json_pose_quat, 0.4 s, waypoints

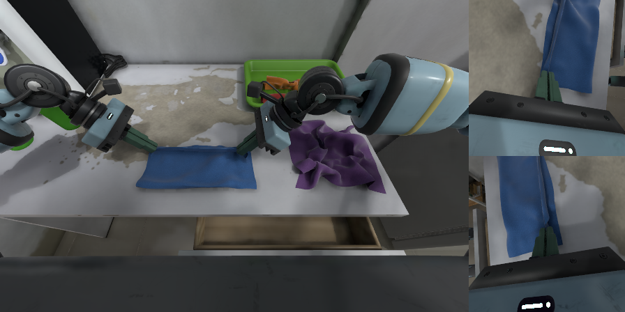R 479 -21 147, -6 62 -78, 100 1 -7, 2. L 488 215 146, -5 -61 -79, -100 -1 7, 2. Base. Head 0 57. Camera 234 0 496, 54 0 -84, 0 -100 0
{"right": {"position": [0.479, -0.021, 0.147], "rotation": [0.257, -0.674, -0.661, -0.206], "gripper": 0.002}, "left": {"position": [0.488, 0.215, 0.146], "rotation": [0.253, 0.679, -0.658, 0.205], "gripper": 0.002}, "base": [0.000, 0.000, 0.000], "head": [-0.002, 1.001]}

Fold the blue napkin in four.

{"right": {"rotation": [0.259, -0.675, -0.661, -0.202], "gripper": 0.016}, "left": {"rotation": [0.252, 0.679, -0.659, 0.204], "gripper": 0.016}, "head": [-0.004, 0.999]}
